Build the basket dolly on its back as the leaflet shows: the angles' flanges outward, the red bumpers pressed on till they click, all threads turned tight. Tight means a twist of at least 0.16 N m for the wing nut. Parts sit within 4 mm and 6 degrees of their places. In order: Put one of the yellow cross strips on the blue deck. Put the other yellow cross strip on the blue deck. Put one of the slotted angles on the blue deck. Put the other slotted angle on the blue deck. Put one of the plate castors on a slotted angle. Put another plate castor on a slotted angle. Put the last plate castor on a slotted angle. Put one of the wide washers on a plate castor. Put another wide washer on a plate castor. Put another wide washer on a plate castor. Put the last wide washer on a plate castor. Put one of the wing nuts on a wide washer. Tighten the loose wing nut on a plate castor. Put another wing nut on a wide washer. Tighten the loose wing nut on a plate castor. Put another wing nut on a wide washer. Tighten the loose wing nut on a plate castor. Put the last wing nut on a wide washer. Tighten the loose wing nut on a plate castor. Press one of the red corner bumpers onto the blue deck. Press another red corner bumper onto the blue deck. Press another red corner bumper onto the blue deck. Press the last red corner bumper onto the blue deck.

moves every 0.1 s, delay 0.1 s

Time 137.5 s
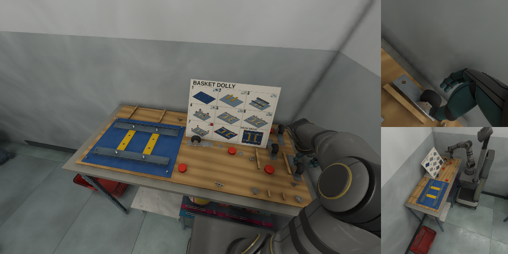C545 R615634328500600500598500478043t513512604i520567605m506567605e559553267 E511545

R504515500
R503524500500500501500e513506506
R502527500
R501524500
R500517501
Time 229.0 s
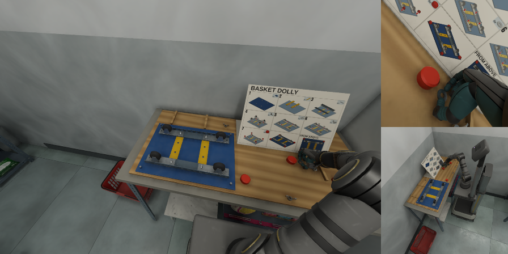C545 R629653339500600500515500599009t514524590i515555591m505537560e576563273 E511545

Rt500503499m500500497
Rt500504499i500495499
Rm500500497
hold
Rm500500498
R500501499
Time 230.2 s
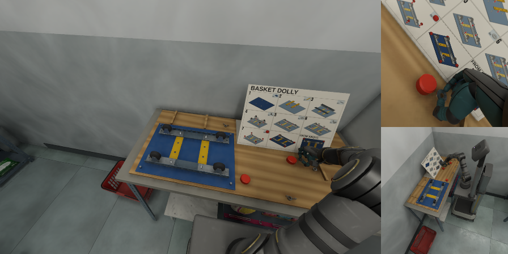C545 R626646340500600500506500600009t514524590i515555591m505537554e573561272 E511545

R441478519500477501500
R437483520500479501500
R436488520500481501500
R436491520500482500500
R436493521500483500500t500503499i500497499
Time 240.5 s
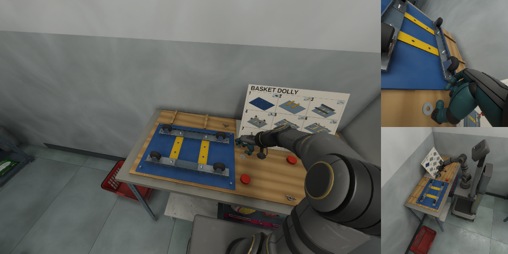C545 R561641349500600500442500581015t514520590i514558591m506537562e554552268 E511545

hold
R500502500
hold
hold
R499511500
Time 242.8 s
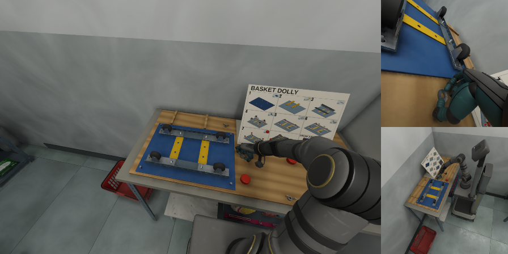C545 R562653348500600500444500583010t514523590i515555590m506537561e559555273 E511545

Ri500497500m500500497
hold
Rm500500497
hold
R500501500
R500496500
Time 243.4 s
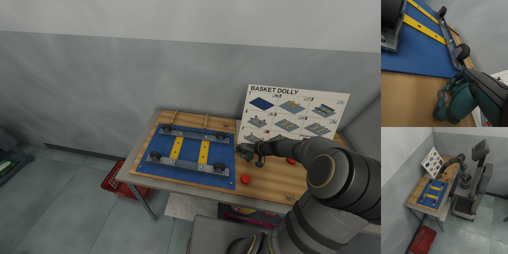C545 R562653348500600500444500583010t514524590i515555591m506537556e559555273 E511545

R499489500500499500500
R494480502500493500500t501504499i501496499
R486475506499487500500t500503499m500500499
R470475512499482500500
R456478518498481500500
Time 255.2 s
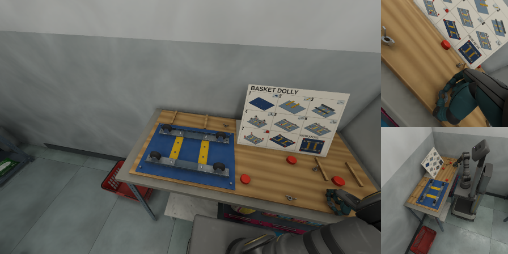C545 R631651293499600500515500599009t514524590i515555592m505536556e570555258 E511545

R499486501500498500500m500500498
R490480506500492499500
R478479513500484500500
R461480522500478500500t500505498i501494498m500501499
R448482527500475500500
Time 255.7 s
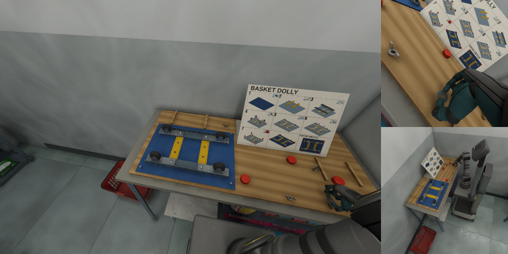C545 R626644296500600500503500600009t515523591i515554592m505536554e566553257 E511545

R439484530500475500500
R435486530500476500500
R434488529500478500500
R434489528500479501500
R433491527500479501500
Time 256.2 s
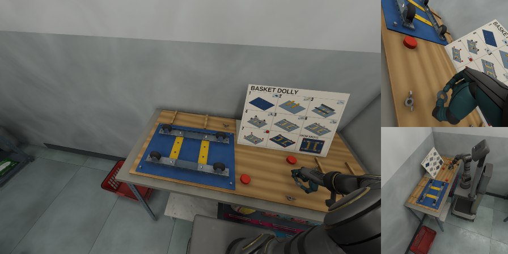C545 R599637309501600500467500594010t515523591i515554592m505537553e552550255 E511545

R433492526500479501500
R432492525500480500500
R432493524500480500500
R432494522500480501500
R432495521500481501500
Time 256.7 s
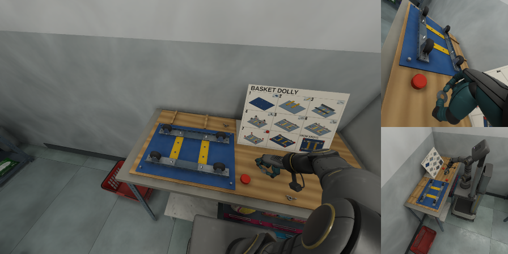C545 R568634321501600500439501579010t515523591i515554592m505537553e541549251 E511545

R431495520501481501500
R430496520501481501500
R430497519501481501500
R430498518500481501500
R430498517500481501500
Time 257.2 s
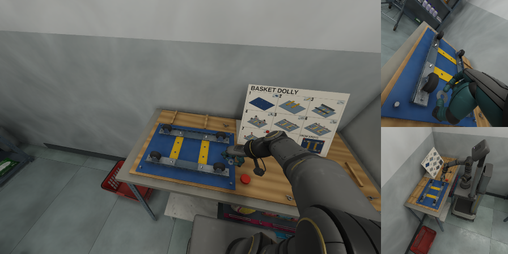C545 R536632329501600500418501557010t515523591i515554592m505537553e539549250 E511545

R430499516500481501500
R429500514501481501500
R429502513501481501500
R429504512501481501500
R429507511500480501500
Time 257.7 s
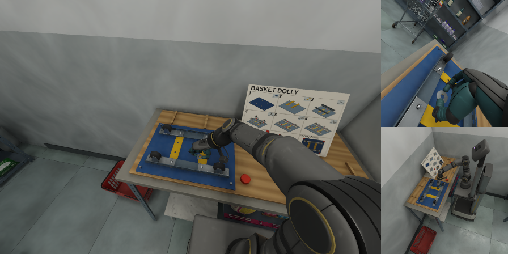C545 R504632335501600501405501530010t515523591i515554592m505537553e542549260 E511545

R432511510500479501500
R438516508501479501500
R456521505501483501500
R475524503501489501500
R491517502
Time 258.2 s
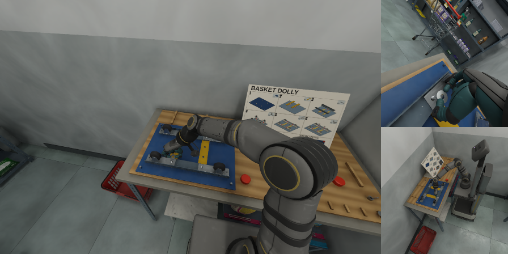C545 R478639338501600501400501500010t515523591i515554592m505537553e543556281 E511545

R498509501500498501500
hold
hold
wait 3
R502499500
Rt500506497i501495498
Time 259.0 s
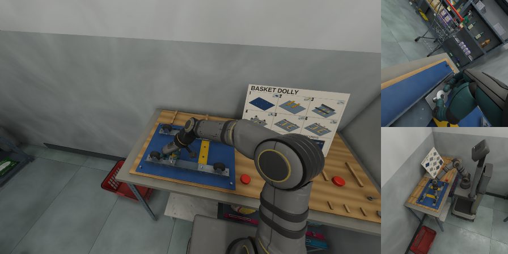C545 R476642339500600501400500498010t515523591i515554592m505537553e542559285 E511545

R502499500
hold
hold
R501499500498500499500
R501500501495500498500
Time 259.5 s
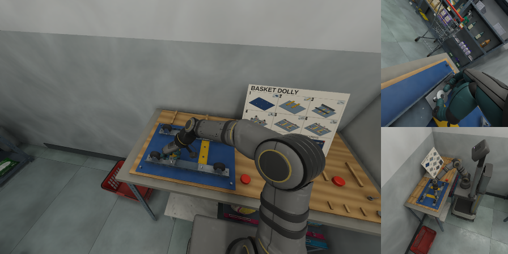C545 R477642338500600501400500498010t515523591i515554592m505537553e543559285 E511545

R500501501492500497500
R500502501489500497500
R500502501490500497500
R500503501492500497500
hold
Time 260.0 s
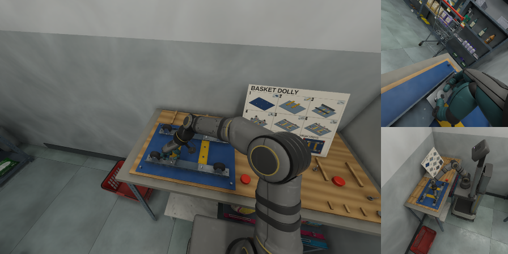C545 R476643338504599488400504497010t515523591i515554592m505537553e541562289 E511545

hold
hold
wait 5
R500501499499500501500
R500504499
R501506500499500501500
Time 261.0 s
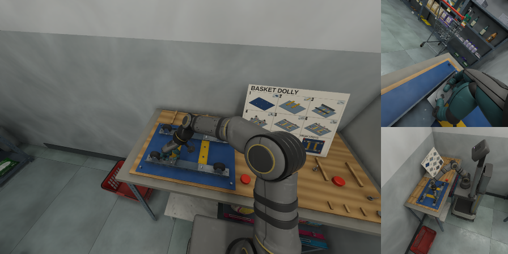C545 R476644338505599485400505497010t515523591i515554592m505537553e540563291 E511545

R501507500
R501507500
R501508500
hold
hold
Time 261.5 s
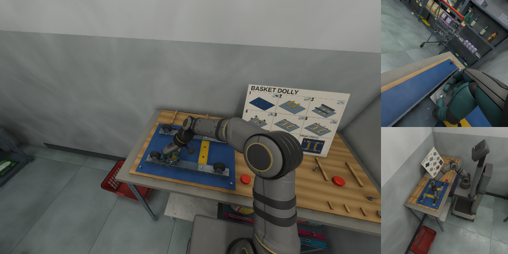C545 R476647338504599484400504497010t515523591i515554592m505537553e541564292 E511545

R501500500
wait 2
Rt499503499i500497499
Rt499500500i500499500
Rt500499500i500501500
Rt500498500i500502500
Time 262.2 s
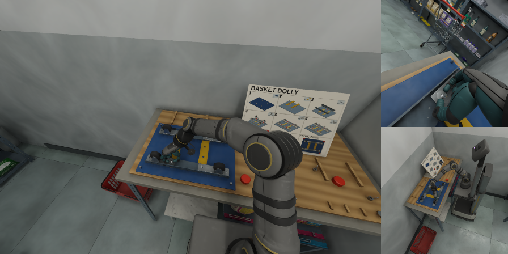C545 R476648338505599485400504497010t514523591i515554592m505537553e541564293 E511545

Rt500497500i500503500
Ri500504500m500499503
Ri499504500
hold
Ri499503499m500500501
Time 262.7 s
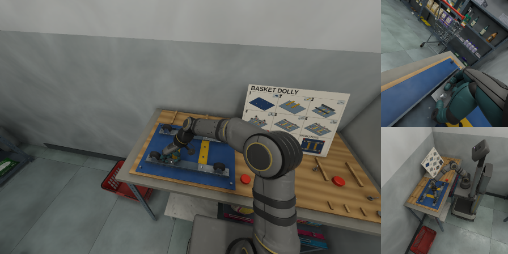C545 R476648338504599485400504497015t514520591i514558592m505536555e541564293 E511545

Ri500502499
R501492500500501500500
R502481500500502500500
R512472498500505500500
R530470495500509500500i500499500m500500502
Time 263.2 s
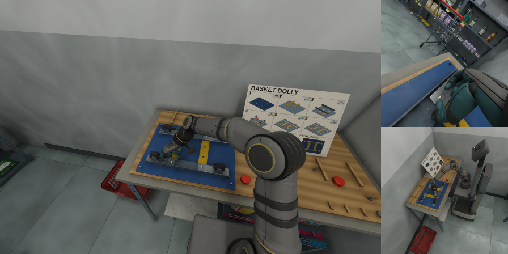C545 R477644338504599485400504498016t514520591i514560591m505536556e541563291 E511545

R550473490501513500500m500500504
R564479487501515500500m500500505
R572485485501515500500i500499500
R575489484501515500500m500500502
R576492484501515500500m500500501
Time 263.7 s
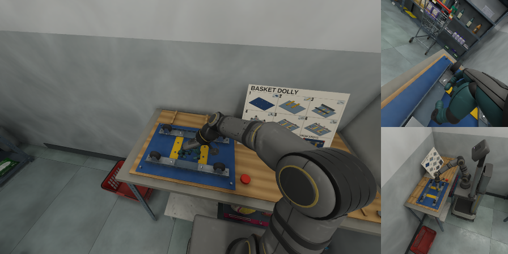C545 R501634333501599486402503519015t514520591i514559591m505536561e545553273 E511545

R576494483501514500500m500500501
R576495483500514500500
R576496483500514500500
R577496483500514499500
R577497482501514499500
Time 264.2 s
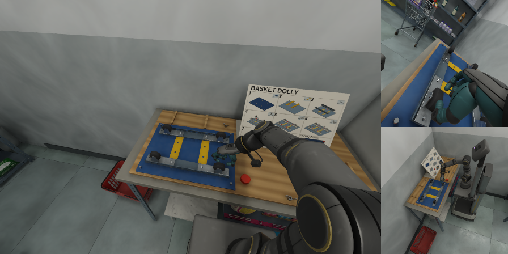C545 R534631326497599488409502541015t514520591i514559591m505536562e543549257 E511545

R576498482501514499500
R576499482501515499500
R576500481500515499500
R577500481500515499500
R576500480500515499500
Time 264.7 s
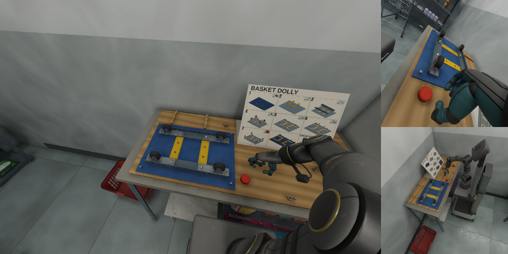C545 R568630318495599491421502561015t514520591i514559591m505536562e546549255 E511545

R576500481501516498500
R576501480501516498500
R576502480500517498500
R575502479500517498500
R575502479501518498500e538513505
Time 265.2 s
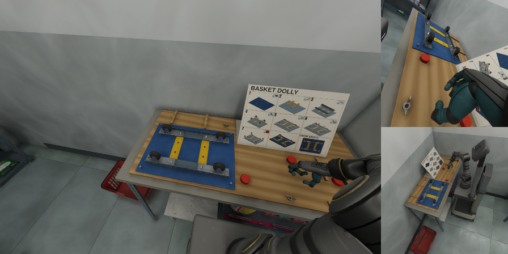C545 R602631309495600494438502579015t514520591i514559591m505536562e558551260 E511545

R574503478501518498500
R575504478501519498500
R574504478501519498500
R574505477501520498500
R573506476501522498500
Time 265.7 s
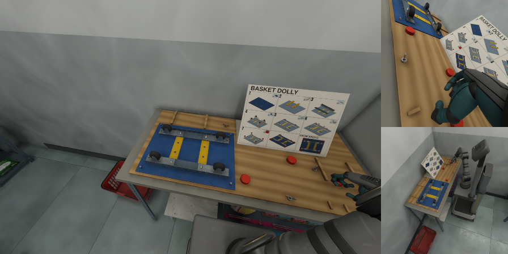C545 R635632298495600497463501593015t514520591i514559591m505536562e575559261 E511545

R572508475501524497500
R569511475501526497500
R565516476500527497500
R551521480500525497500
R532526488500519497500
